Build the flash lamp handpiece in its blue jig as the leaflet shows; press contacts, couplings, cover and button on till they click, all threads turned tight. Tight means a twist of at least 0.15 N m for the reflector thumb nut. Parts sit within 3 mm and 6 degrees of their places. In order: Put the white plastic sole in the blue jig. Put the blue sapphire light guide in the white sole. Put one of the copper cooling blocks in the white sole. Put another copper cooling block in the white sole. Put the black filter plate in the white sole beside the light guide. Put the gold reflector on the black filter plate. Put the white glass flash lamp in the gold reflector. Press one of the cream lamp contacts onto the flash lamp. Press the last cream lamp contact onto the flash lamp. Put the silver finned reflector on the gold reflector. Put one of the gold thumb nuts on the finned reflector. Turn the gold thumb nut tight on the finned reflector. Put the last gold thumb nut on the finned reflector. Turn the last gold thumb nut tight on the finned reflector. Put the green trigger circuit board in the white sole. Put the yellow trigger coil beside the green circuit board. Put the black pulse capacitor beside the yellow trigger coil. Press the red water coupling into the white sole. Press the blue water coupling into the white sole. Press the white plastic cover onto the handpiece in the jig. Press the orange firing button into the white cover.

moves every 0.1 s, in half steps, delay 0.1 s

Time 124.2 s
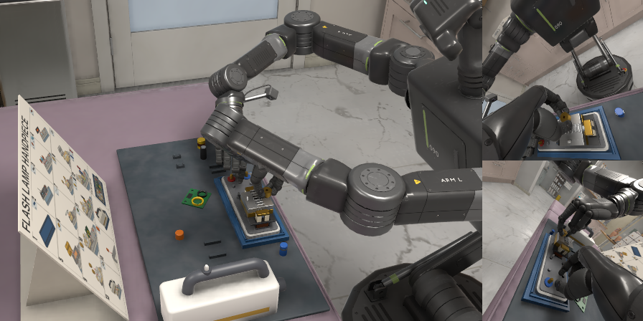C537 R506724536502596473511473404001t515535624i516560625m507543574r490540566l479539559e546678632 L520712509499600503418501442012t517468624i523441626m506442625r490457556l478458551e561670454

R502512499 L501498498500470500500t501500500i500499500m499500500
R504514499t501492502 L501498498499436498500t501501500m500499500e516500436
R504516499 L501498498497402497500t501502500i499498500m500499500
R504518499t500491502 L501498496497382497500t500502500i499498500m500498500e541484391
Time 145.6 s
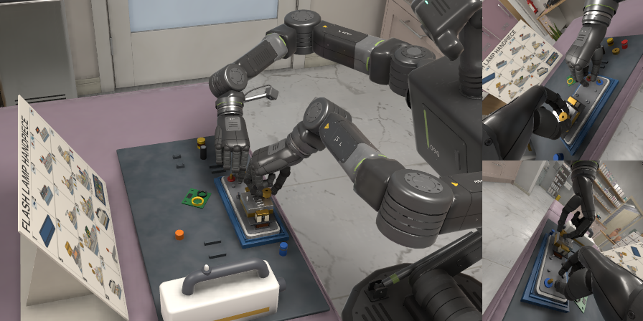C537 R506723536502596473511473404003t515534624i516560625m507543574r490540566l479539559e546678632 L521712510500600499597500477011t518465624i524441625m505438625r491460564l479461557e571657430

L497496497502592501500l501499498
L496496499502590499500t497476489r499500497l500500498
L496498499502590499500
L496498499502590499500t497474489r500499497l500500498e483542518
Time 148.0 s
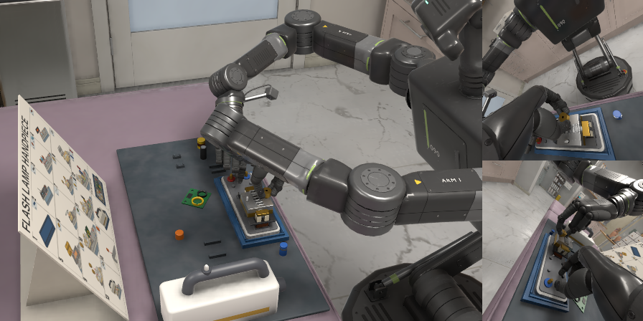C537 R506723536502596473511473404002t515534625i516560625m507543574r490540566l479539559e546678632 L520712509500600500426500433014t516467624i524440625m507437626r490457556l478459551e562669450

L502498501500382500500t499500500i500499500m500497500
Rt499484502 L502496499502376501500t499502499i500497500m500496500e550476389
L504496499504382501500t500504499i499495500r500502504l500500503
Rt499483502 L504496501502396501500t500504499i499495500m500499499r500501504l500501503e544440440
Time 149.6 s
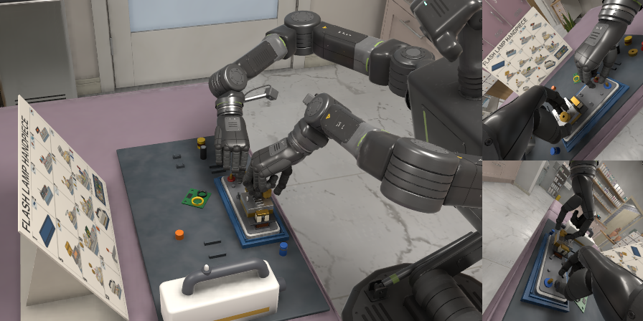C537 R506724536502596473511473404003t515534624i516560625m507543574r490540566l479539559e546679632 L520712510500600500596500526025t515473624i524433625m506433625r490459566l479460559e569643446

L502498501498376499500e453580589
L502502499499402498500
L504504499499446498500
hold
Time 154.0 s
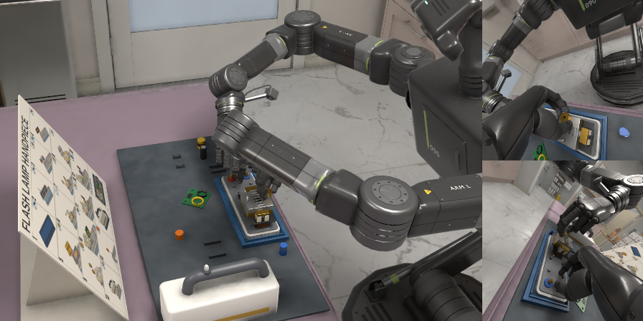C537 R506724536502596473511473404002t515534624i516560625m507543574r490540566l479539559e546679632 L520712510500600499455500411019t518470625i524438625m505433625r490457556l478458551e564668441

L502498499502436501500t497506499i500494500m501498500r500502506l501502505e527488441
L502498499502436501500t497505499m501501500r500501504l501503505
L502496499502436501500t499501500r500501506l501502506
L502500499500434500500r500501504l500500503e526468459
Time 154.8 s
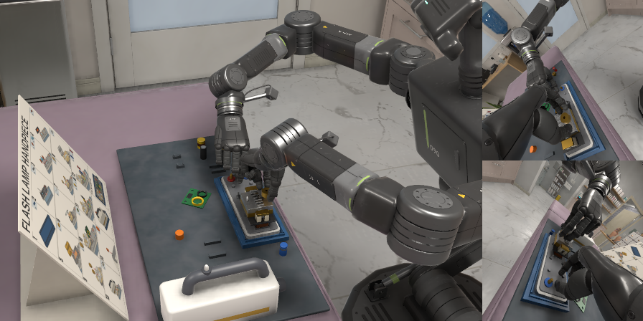C537 R506724536502596473511473404002t515534624i516560625m507543574r490540566l479539559e546678632 L520712510500600500542500409028t515475624i524432625m506433625r490460565l478461559e575655425

L502498501500438500500e518420517
L502498501500456500500
L502498499500478500500
hold
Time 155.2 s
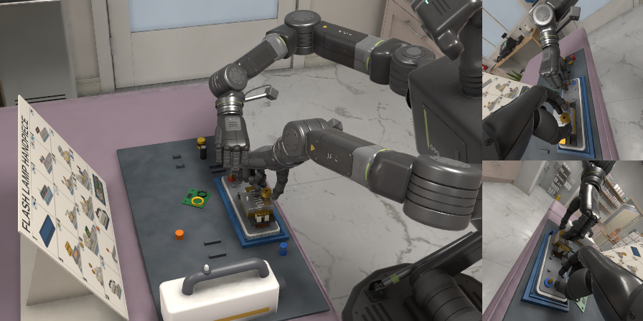C537 R506723536502596473511473404002t515534624i516560625m507543574r490540566l479539559e546678632 L521712510500600500567500426028t515475624i524432625m506433625r490460566l479461559e577644427

hold
L500498500
L500498500500504500500t500497500i500504500m500504500
L500498500500514500500i500505500
L502500501500530500500t500496500i500505500m500504500
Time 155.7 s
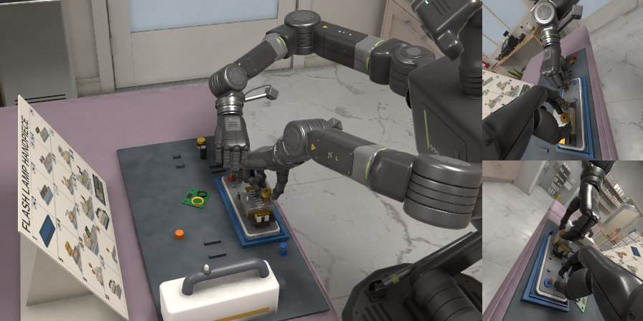C537 R506723536502596473511473404002t515534624i516560625m507543574r490540566l479539559e546678632 L520712510500600500566500425024t515473624i524434625m506434625r490460566l479461559e577645427

L500500500500556500500i500505500m500504500e479596480
L501498498500578500500t500497500i500505500m500504500e470624489
L499500496500598500500t500502500i500505500m500505500e462634518
L499498498500612500500i500505500m500499500
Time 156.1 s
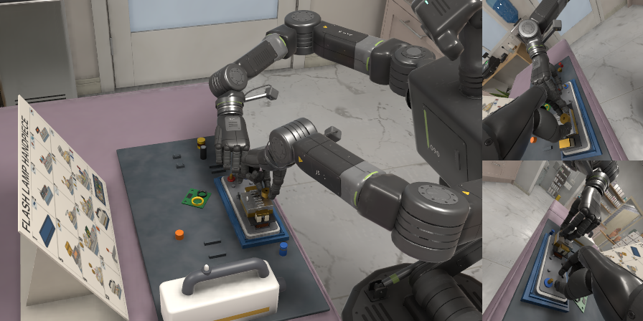C537 R506723536502596473511473404002t515534624i516560625m507543574r490540566l479539559e546679632 L520712510500600500531500405017t515471624i524440625m506438625r490460566l479461559e572665426

Rt499484502 L501500498500620500500t500496499i499503499m500502499
L502500499500624500500t501484496i498508497m500506497r500499498l500500498e452518607
L500500500500624500500t502475492i497512495m500512495r500500497l500500497e455486624
L500498500500616500500t502474490i497514494m499513494e464468631
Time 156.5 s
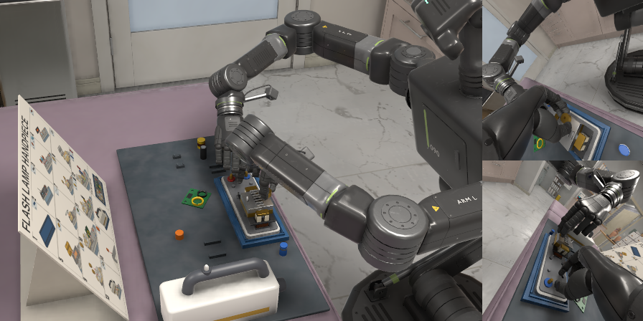C537 R506724536502596473511473404002t515534624i516560625m507543574r490540566l479539559e546678632 L520712510500600500461500408014t515470624i524441626m506440625r490460566l479461559e565673439

L500498500500576500500t502474490i497515494r500500497l501500497
L502498501498534501500r500500497
Lm500511495l501499498
Lr500500497l500500498
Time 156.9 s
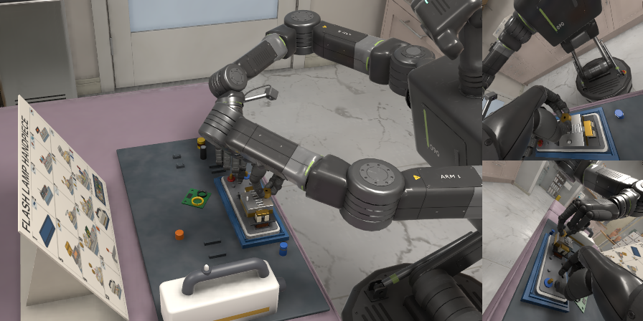C537 R506724536502596473511473404003t515534624i516560625m507543574r490540566l479539559e546678632 L520712510501600501418501442012t516469624i523442625m505442624r490460561l479461555e560669456

L500498500
L500498500498490501500t500486496i499507498m500505498r500500499
L500498500499476502500t499500500i500501500m499500500r500500502l500500501
Rt500485503 L501498498499446502500t500501500i500499500m500499500r500500502e511498439
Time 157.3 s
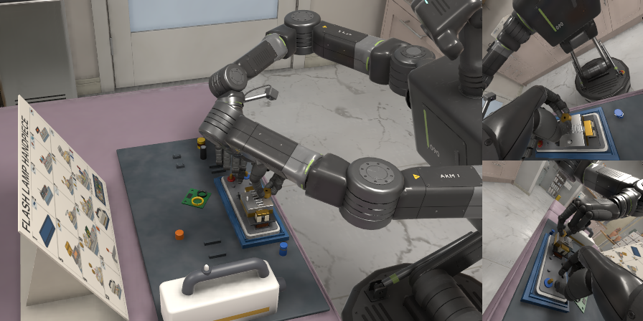C537 R506724536502596473511473404003t515534624i516560625m507543574r490540566l479539559e546678632 L520712510501600501419501441012t516469624i523441625m505442624r490460559l479461553e560669456

L501500498498410501500t500501500i499499500m500498500
L501500498498386499500t500501500i499498500m500498500e541488383
L502498499500378500500t501502500i499498500m500497500
Rt499485503 L502496499501382502500t501504500i500497499m500497500e552456404
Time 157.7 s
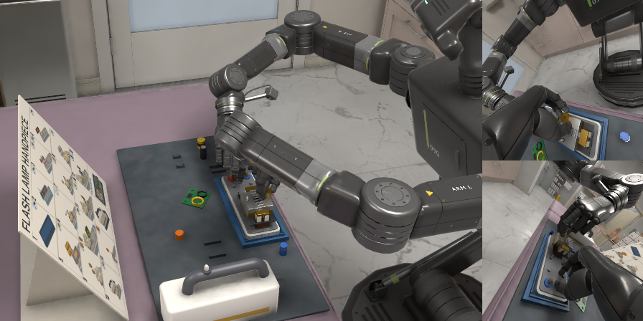C537 R506724536502596473511473404002t515534624i516560625m507543574r490540566l479539559e546678632 L520712510501600499470500405018t516472624i523439626m505440625r490460561l479461555e567667434

L504496499501394502500e547432434
L502498499501402502500t500501500i500496500m500497500r500500502l501500502e541412464
L502498499502412501500t499499500i500497500m501497500l500500503
L502500501502422501500r500500502l500500504e525404515
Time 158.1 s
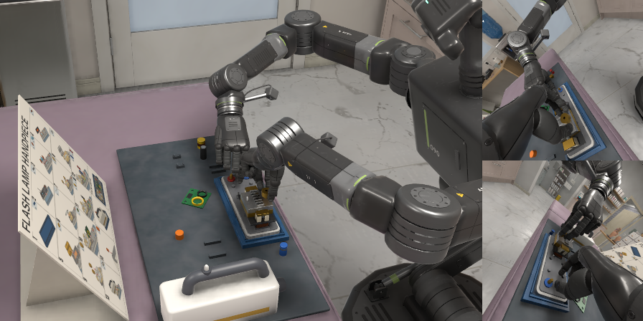C537 R506723536502596473511473404002t515534624i516560625m507543574r490540566l479539559e546678632 L520712510500600499541499409024t516475624i523435625m505436625r490460562l479461556e575651426

L500500500502428501500i501499500r500500502l500500502
L502498501499428502500m500499500r500500502l500500502
L502498499500430500500e511438543
L502498501500428500500r500500502e493482531
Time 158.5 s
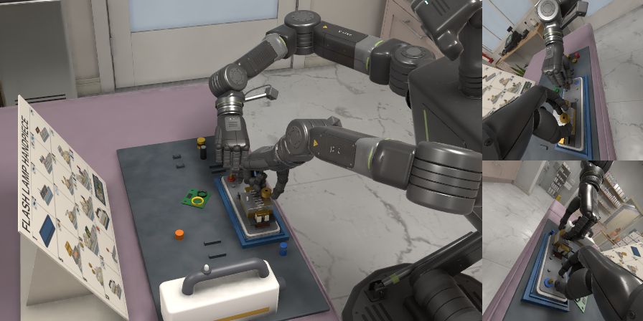C537 R506723536502596473511473404002t515534624i516560625m507543574r490540566l479539559e546679632 L520712510500600500576500435025t516473624i524434625m506434625r491460564l479461559e579637431

L500500500500424500500e475528514
L500498500500408500500e469520537
L502500501500390500500
L501496502499380502500
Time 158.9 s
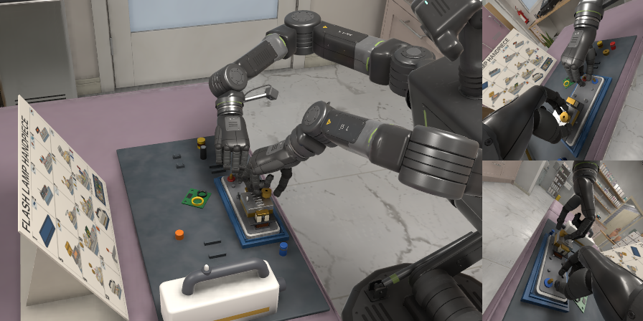C537 R506723536502596473511473404002t515534624i516560625m507543574r490540566l479539559e546678632 L521712510500600500600500493025t516473624i524434625m506434625r491460566l478461559e574636441

Rt499485502 L501500504500376500500e457526594
L499498502500376500500e443584580
L502502501501380498500e439624564
Rt500483503 L504500499499418498500e460594545
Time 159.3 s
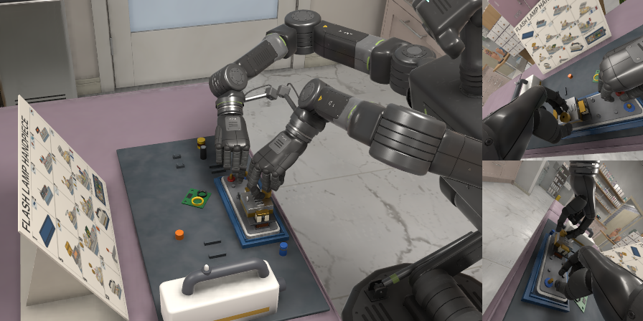C537 R506724536502596473511473404002t515535624i516560625m507543574r490540566l479539559e546678632 L520711510499600500571501570025t516473624i524434625m506434625r491460566l478461559e564648457

Rt499484503 L505502497499464498500
hold
hold
hold
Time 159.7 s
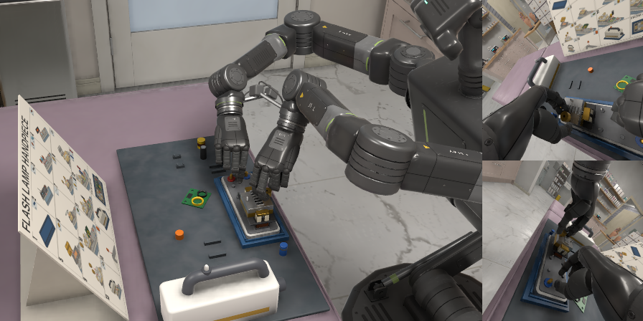C537 R506723536502596473511473404003t515534624i516560625m507543574r490540566l479539559e546678632 L520712510499600500551501586025t516473624i524434625m506433625r491460566l478461559e562653459

hold
Lt499498500i500502500m501501500
Rt499484502 L502500501500510500500t499496500i500505500m501504500
L502498501500524500500t500496500
L501498498500552500500t500496500i499500500m500499500
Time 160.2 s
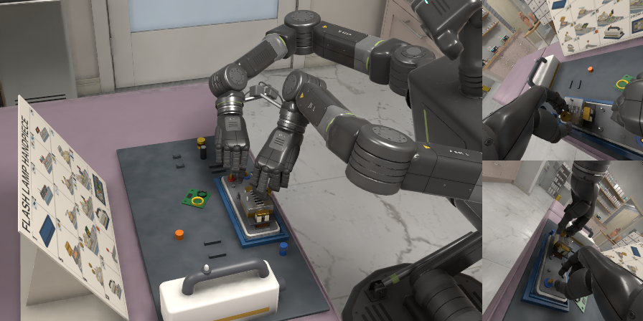C537 R506723536502596473511473404002t515534624i516560625m507543574r490540566l479539559e546678632 L520712510500600500555501584021t515471624i524436626m507435625r491460566l478461559e563653458

L502498499500580500500t500496500i499499500
Rt499484503 L502498499500606500500e518520405
L502498499500620500500t500496500
L501500496502624499500t500498500
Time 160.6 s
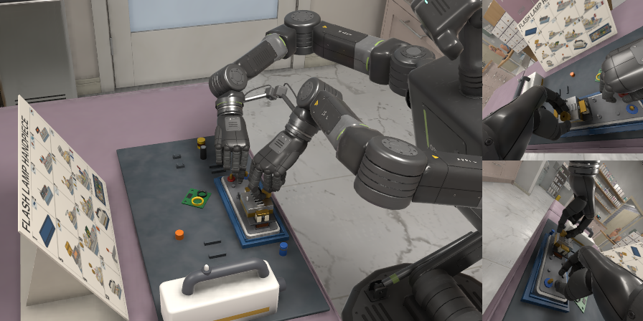C537 R506724536502596473511473404002t515534624i516560625m507543574r490540566l479539559e546679632 L521712510500600499592500539018t515467624i523435626m507433625r491460566l478461559e566656441

L501498496502622501500t501492498i500506499m500504499r500499499l500500499e540530401
L499500496502614501500t502482493i499511497m499509497r500500497l500500497
L499498498502600501500t502474488i498514495m499513495l501500497
L499498498502594501500r500500497
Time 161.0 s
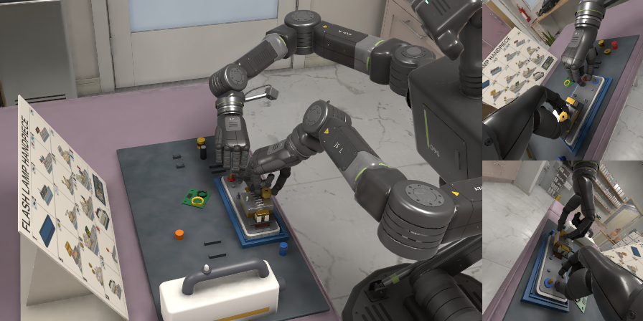C537 R506723536502596473511473404003t515534624i516560625m507543574r490540566l479539559e546678632 L521712510500600499592500460012t517464624i523439625m506436624r491460564l478461558e573662425

L497498497502592501500t500475489m500512495r500500497l501499498
L496496499502590501500t499476490l501499498
L496496499502590499500r499500497l500500498e489534511
L496496501502592499500t498475489m500511496r499500497l500500498
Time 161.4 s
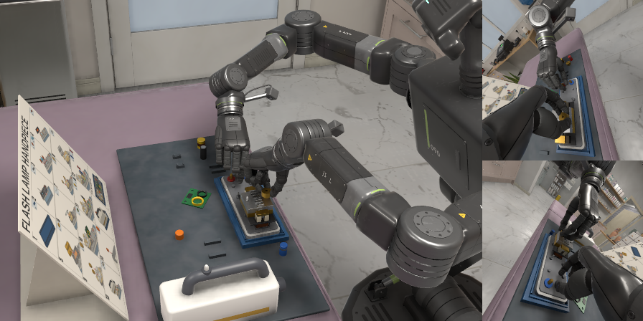C537 R506723536502596473511473404003t515534624i516560625m507543574r490540566l479539559e546678632 L521712509499600499550500413010t518464624i523441624m505437624r491460561l479460555e573669423

L496496501502596499500
L495498503502606499500i499509497r500499497l500499498e459532572
L495498503501616498500
L496496505500624500500
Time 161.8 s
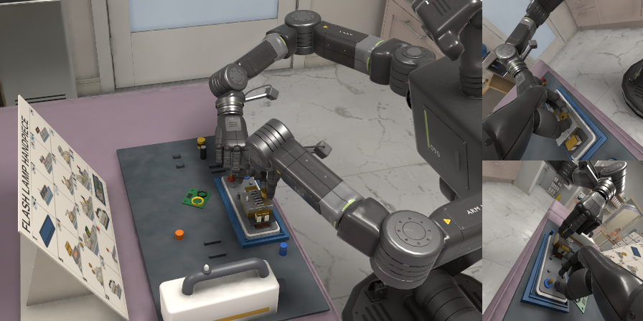C537 R506723536502596474511473404003t515533624i516560625m507543574r490540566l479539559e546678632 L521712509500600500484500401010t519464624i524441624m505437624r490460558l478459553e566675435

Rt500486502 L498498508501630498500t496476489r500499499l500499499e457470640
L500496508501604498500e471450619
Rt499486502 L502496509501558498500e486462573
Lt495476489r500499499l500500499
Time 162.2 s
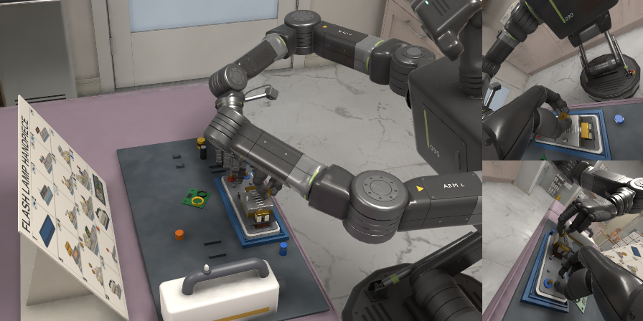C537 R506723536502596473511473404003t515534624i516560625m507543574r490540566l479539559e546678632 L520712509500600500420500440010t519463624i524441624m505437624r490459557l478458551e560669455

hold
hold
L502498501500500500500
Lt494476489r499499500
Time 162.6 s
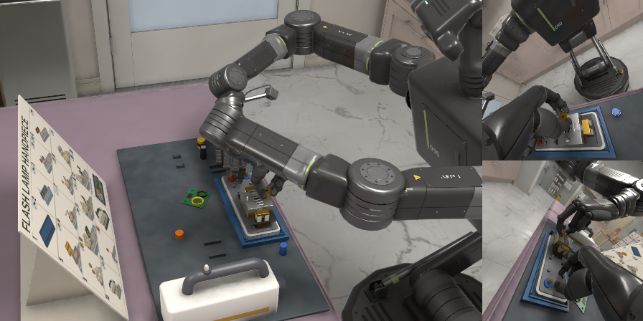C537 R506723536502596473511473404003t515534624i516560625m507543574r490540566l479539559e546678632 L520712509500600500418500442010t519463624i524441624m505437624r490458556l478458551e560669456

hold
hold
L502498501500500500500
Rt499486503 Lt495476489m500513494
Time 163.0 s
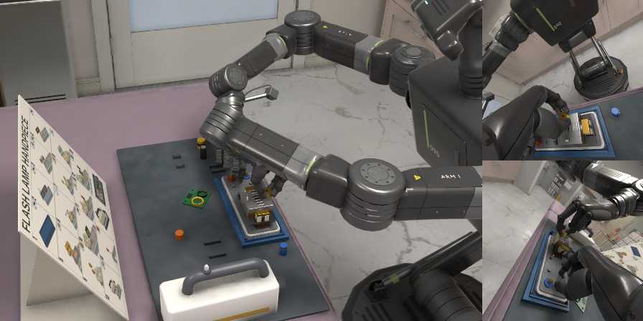C537 R506724536502596473511473404003t515534624i516560625m507543574r490540566l479539559e546678632 L520712508500600500418500443010t517463623i524441624m505436625r489457556l478458551e560669455

L502498501
hold
Lt498478490i498507497
L502498507501490498500t499489496i499503499m500507498
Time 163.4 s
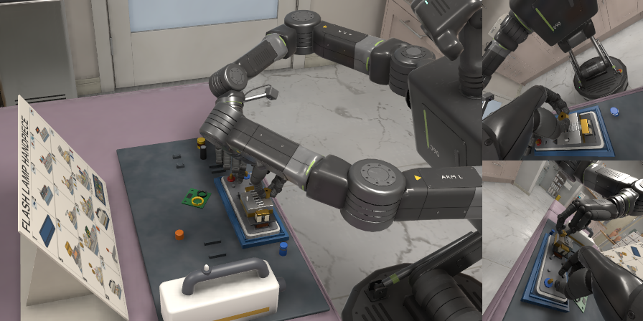C537 R506723536502596473511473404002t515534624i516560625m507543574r490540566l479539559e546678632 L520712508499600500418499443010t515463623i524442624m505435625r489457556l478458551e560669455

Rt499485502 L503496511501474498500t501500500i500499500m500501500
L503496511501458498500t501501500i500499500m500499500
L502496509501444498500t500501500i500498500m500498500
L502496507501436498500t498500499i500498500m500497500e518498436
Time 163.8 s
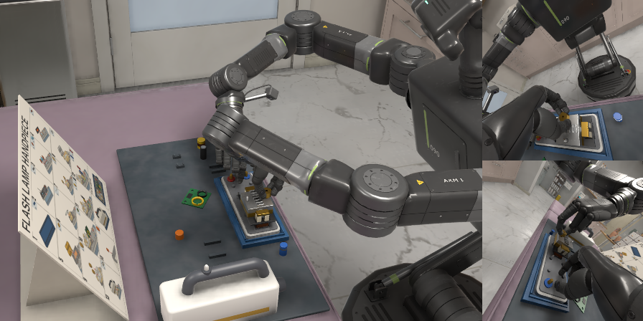C537 R506723536502596473511473404003t515534624i516560625m507543574r490540566l479539559e546678632 L520712509500600500430500428014t517466624i524440624m505435625r489457556l478458551e562670448

L501496504502434501500t498501499i500497500m500496500
L501498502502434501500t497505499i500494500m500496500r500501504l500501501
L502498501502436501500t498506500m500499501l501502505e525490440
L502498499501436498500t498506500i500496501m501501500r500502507l501502504
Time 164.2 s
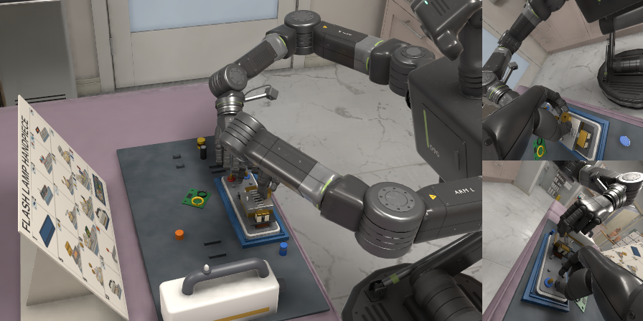C537 R506724536502596473511473404002t515534624i516560625m507543574r490540566l479539559e546678632 L520712510500600500464500407022t516470624i524436624m506431625r489458557l478458551e565669438

L503498497500434500500t500503501m501502500l501502504
L502498499502434501500t500500501r500499503l501501505e529470454
Rt499484503 L502498499502436501500r500500502
L502498499500436500500r500500502
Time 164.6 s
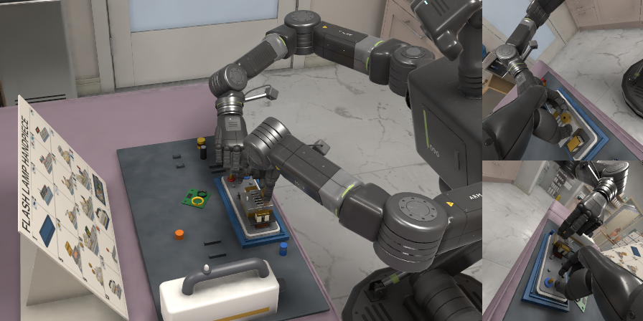C537 R506724536502596473511473404002t515534624i516560625m507543574r490540566l479539559e546678632 L520712510500600500513500401028t514475625i524432625m506432625r490459564l479461558e572662426

L502500499500434500500r500501502e523442486
L502498501502436501500
L502498501502436501500
L502498501500452500500e513442514
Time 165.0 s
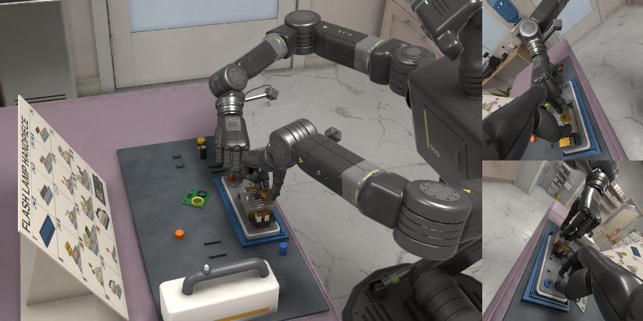C537 R506723536502596473511473404002t515534624i516560625m507543574r490540566l479539559e546678632 L520712510499600500555501416027t515474625i524432625m507432625r490459566l479461559e576649425

L502498501500476500500
hold
hold
hold
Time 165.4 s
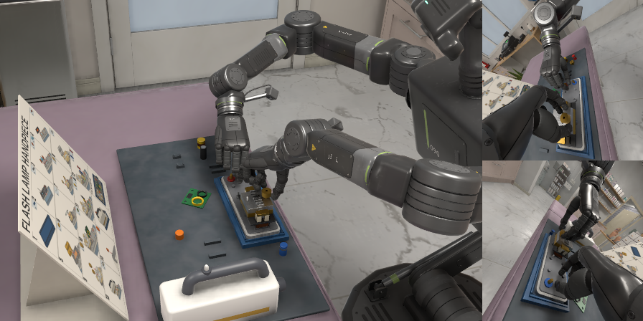C537 R506723536502596473511473404002t515534624i516560625m507543574r490540566l479539559e546679632 L521712510499600500568501426027t515474625i524432625m507432625r490459566l479461559e577645427

Lt500495499i500504500m500503500
L501498498500502500500t500493499i500505500m500505500
L501498498500504500500t500494500i500506500
L501498498500504500500t500496500i500506500m500505500
L500498500500504500500t500502500i500506500m500505500
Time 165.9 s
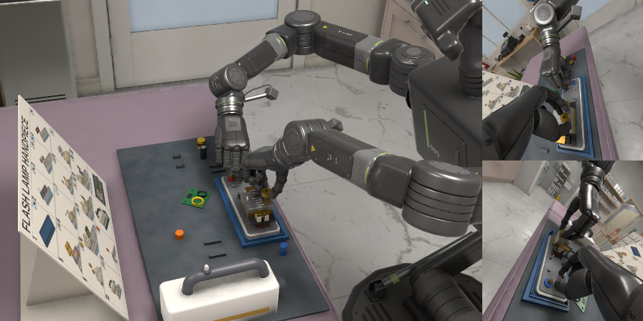C537 R506723536502596473511473404003t515534624i516560625m507543574r490540566l479539559e546679632 L521712509500600500566500425018t515469625i524438626m506436625r490459566l479461559e577646426

L500500500500506500500t500499500i499501500m500501500
L502500501500510500500t501487496i498505498m499504498r500500499l500499499
L502500499500520500500t502475492i498509496m499508496r500500497l500500498
Rt499484502 L501498498500532500500t503470488i498513495m499512495l501500497
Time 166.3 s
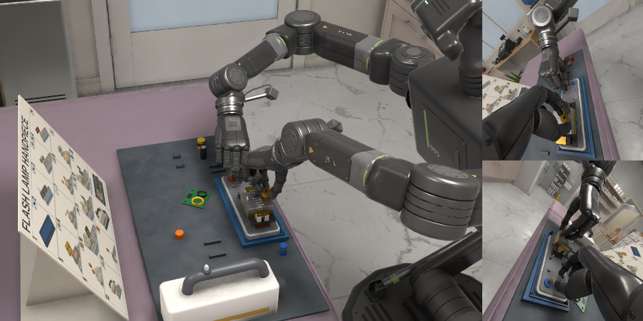C537 R506723536502596473511473404002t515534624i516560625m507543574r490540566l479539559e546678632 L521712510500600500562500422015t515469624i523440626m506438625r490459565l479461559e577649425

L501498498500540500500m500512494r500500497l501499497
L500498500500542500500i497513495m500512494r500500497l501499497e488542499
L500498500500542500500
L499498502501542498500r500500497l500500498
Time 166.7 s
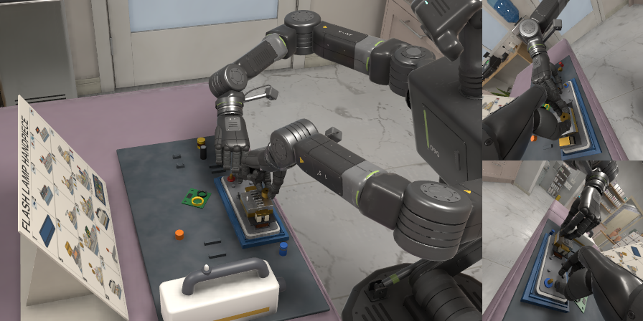C537 R506724536502596473511473404003t515534624i516560625m507543574r490540566l479539559e546678632 L520712509500600500539500408012t516466624i524441625m506439625r490459561l479460555e574657425

L499498502502540499500t501473489l500500498
L500498500502540501500
L502498501500540500500m500512495r500499497l500499498e484522520
L501498502500542500500
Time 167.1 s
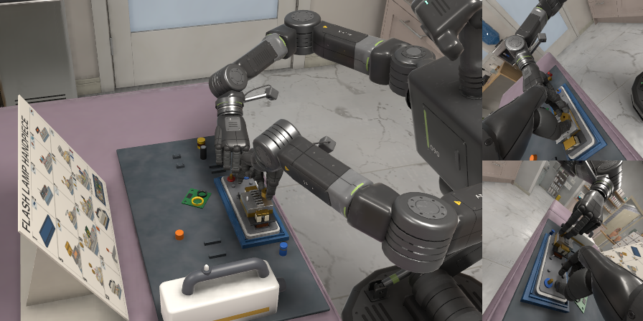C537 R506724536502596473511473404003t515533624i516560625m507543574r490540566l479539559e546678632 L520712509500600501512501401012t516467624i523440625m506439625r490459559l479460553e571664427

Rt500485503 L499498502500542500500
L499498502500542500500
Rt500486503 L501498502500540500500t500473489r500499499l500499499
L501498502500536500500
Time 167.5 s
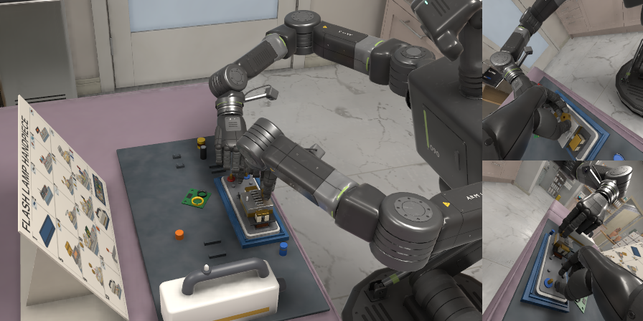C537 R506723536502596473511473404003t515534624i516560625m507543574r490540566l479539559e546678632 L520712509500600501484501401012t516467624i523441625m506439625r490459557l478459552e568668433

L501498502500524500500
hold
hold
L502498499500500500500
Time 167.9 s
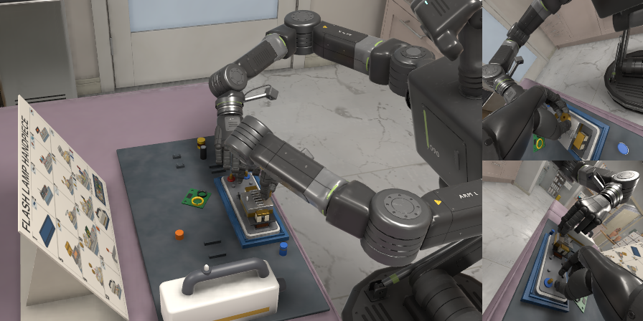C537 R506723536502596473511473404003t515534624i516560625m507543574r490540566l479539559e546678632 L520712509500600501470501405012t516467624i523441625m506439625r490458556l478458551e566669436

Lt499473488i498513495r500499500
hold
hold
Rt499485502
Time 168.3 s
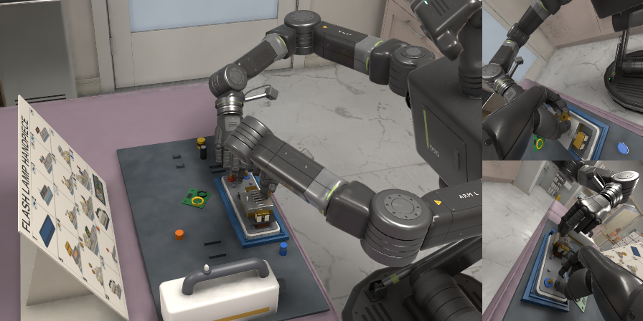C537 R506723536502596473511473404002t515534624i516560625m507543574r490540566l479539559e546678632 L520712509500600501470501405012t515467624i524441625m506439625r490457556l478458551e566669435

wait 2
Rt499485503
hold
L502498501500496500500t499482494i498508497m500508496
L501498502498486499500t500496499i500502499m500502499
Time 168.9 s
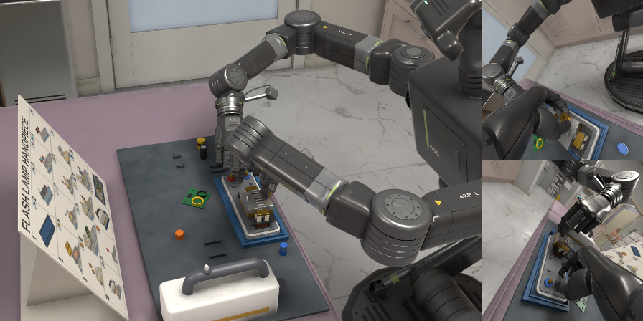C537 R506724536502596473511473404002t515534624i516560625m507543574r490540566l479539559e546678632 L520712509500600501471501404012t515467624i524441625m506439625r490457556l478458551e567669435

L501498504498468499500t500501500i500499500m500499500
L499498502498440499500i500498500m500498500
L500498500499416502500t500500499i500497500m500497500e534460445
L502498499501406502500t500500499i500497500m500497500
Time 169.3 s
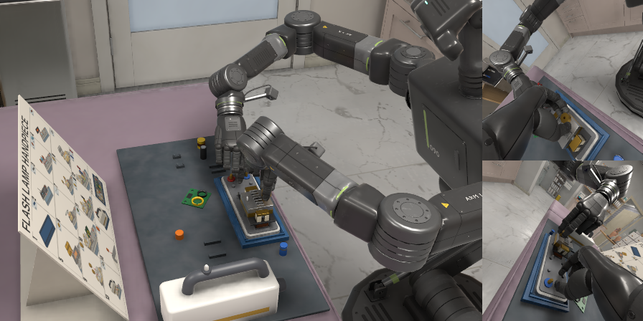C537 R506723536502596473511473404002t515534624i516560625m507543574r490540566l479539559e546679632 L520712509500600499508499400018t514470624i524439625m506437625r490457556l478458551e571665428

L504498501502408501500t501503499i500495500m500496500r500501502l500501501e535416472
L502498501502414501500t501503500m500498500r500500504l501503503
L500498500500422500500r500501504l500501504e524398519
L502498499502444501500r500503504l500501503
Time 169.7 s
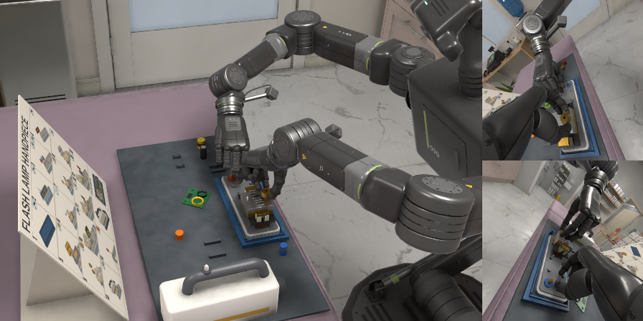C537 R506723536502596473511473404002t515534624i516560625m507543574r490540566l479539559e546679632 L520712510500600500562500422024t515473624i524434625m506434625r490458560l478461553e577647426

L502498499502472501500r500502504l500499504
Lm501500500r500502504l501501505
Lr500500502
Lr500500502
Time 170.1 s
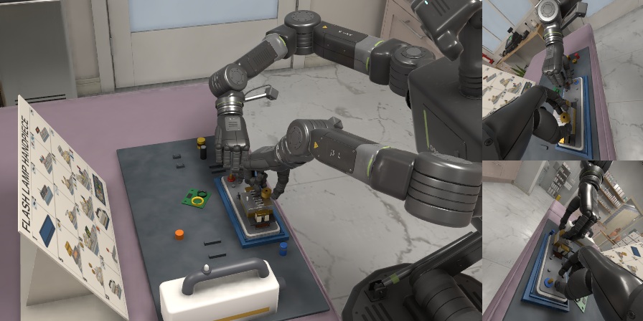C537 R506723536502596473511473404002t515534624i516560625m507543574r490540566l479539559e546679632 L521712510499600500571501430025t515473624i524434625m507434625r490460564l479461559e578643428

Lt500497500i500503500m500503500r500499502
L500498500500502500500t500496500i500504500m500504500
L500498500500504500500i500504500m500504500
L502498501500506500500t500497500i500504500m500504500
L502498499500506500500t500502500i500504500m500504500
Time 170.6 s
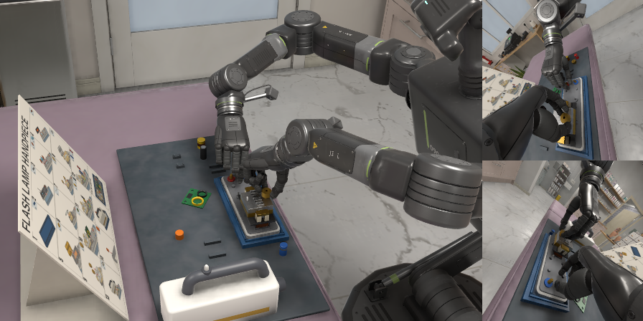C537 R506723536502596473511473404002t515534624i516560625m507543574r490540566l479539559e546679632 L521712510499600500570501428018t515470624i524438625m507438625r490459566l479461559e578643427

L501500498500506500500i500504500m500499500
L501500498500508500500i500505500
L501500498500522500500t501492498i499503499m499504498r500500499
Rt499484502 L501498498500534500500t502481495i498507497m499510497r500500497l500500498
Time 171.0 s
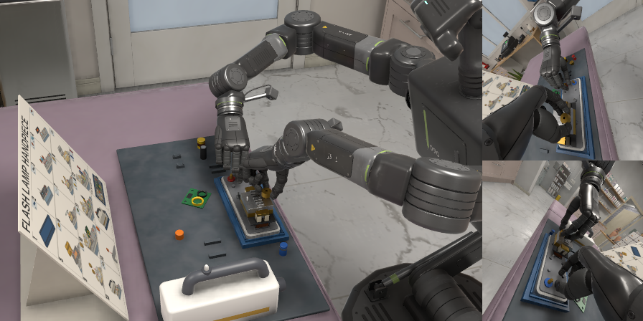C537 R506723536502596473511473404002t515534624i516560625m507543574r490540566l479539559e546679632 L520712510499600500564501423017t515471624i524441626m506438625r490459566l479461559e577646426

L501500496501540498500t503474491i497511495m499513495l501500497
Rt499484503 L501498498500540500500t501481494i498509496m500509496r500500497
L501498498500540500500t500480493i498510496m500511495r500500497l501499497e487540501
L500498500500542500500t500477491i498511495m500512494
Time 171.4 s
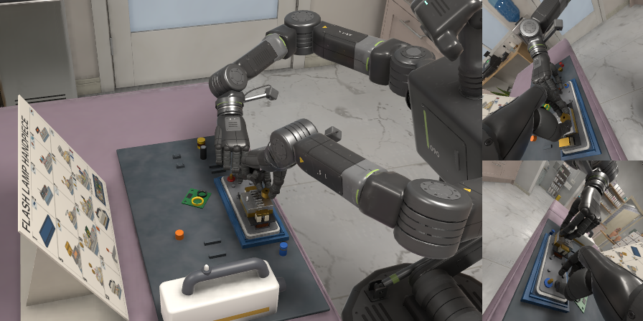C537 R506723536502596473511473404003t515534624i516560625m507543574r490540566l479539559e546679632 L521712510500600500543500410013t517468624i524442625m506439625r490459563l479461557e575654425

L500498500500542500500t500475490i498512495m500513494r500500497l500500498
L500498500500542500500t499478492i498510496m500511495r500500497l500500498
L500498500500540500500t499476490i498510496m499513494l500500498
L500498500500540500500t499475490r499499497l500499498e483522522
